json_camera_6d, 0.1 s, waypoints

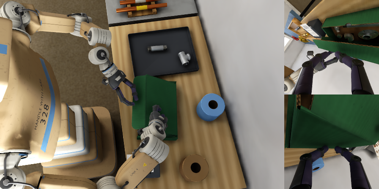R 82 81 1076, 19 -27 95, -46 -88 -16, 16, tips 0 -17 146, 0 16 147. L -36 25 1041, 57 75 35, 42 -62 66, 16, tips 0 17 146, 0 -16 147. Base. Camera 1181, 1 -34 -94
{"right": {"position": [0.082, 0.081, 1.076], "rotation": [-0.869, 0.403, 0.285, -0.457, -0.876, -0.155], "gripper": 0.016, "thumb": [0.000, -0.017, 0.146], "index": [0.000, 0.016, 0.147]}, "left": {"position": [-0.036, 0.025, 1.041], "rotation": [-0.707, 0.223, 0.671, 0.425, -0.624, 0.656], "gripper": 0.016, "thumb": [0.000, 0.017, 0.146], "index": [0.000, -0.016, 0.147]}, "base": [0.000, 0.000, 0.000]}

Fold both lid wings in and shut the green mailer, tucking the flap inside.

{"right": {"position": [0.078, 0.082, 1.080], "rotation": [-0.869, 0.405, 0.283, -0.458, -0.875, -0.154], "gripper": 0.016, "thumb": [0.000, -0.017, 0.146], "index": [0.000, 0.016, 0.147]}, "left": {"position": [-0.037, 0.035, 1.067], "rotation": [-0.714, 0.226, 0.663, 0.433, -0.602, 0.671], "gripper": 0.016, "thumb": [0.000, 0.017, 0.146], "index": [0.000, -0.017, 0.147]}, "base": [0.000, 0.000, -0.001]}
